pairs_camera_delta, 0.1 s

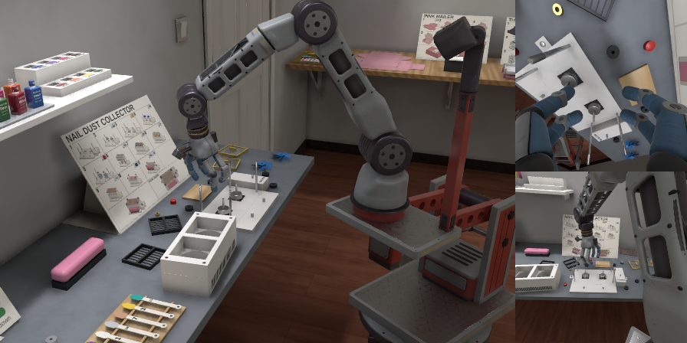R -141 23 1582, 14 84 52, -67 -31 68, 66, tips 18 -45 146, 18 37 139, -18 36 138, -18 -36 137. Base. Camera 1530, 0 -92 -40

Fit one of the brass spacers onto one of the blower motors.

position x=-17 y=+3 z=+5 rotation rx=+0.3 ry=+10.0 rz=+4.4 grip=-16 thumb thumb_x=+0 thumb_y=+9 thumb_z=-10 index index_x=+0 index_y=-9 index_z=-9 middle middle_x=+0 middle_y=-9 middle_z=-7 ring ring_x=+0 ring_y=+10 ring_z=-7
